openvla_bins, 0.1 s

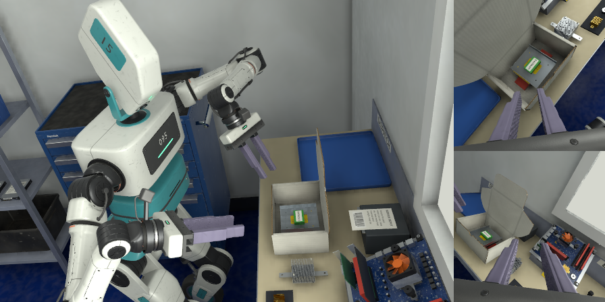R 14 166 939, 91 -3 42, 41 25 -88, 42. L 119 58 1264, 53 82 22, -70 57 -43, 30. Base. Camera 946, -17 -81 -57

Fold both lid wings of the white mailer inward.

142 130 132 117 116 128 60 139 118 138 133 140 135 60 128 128 128
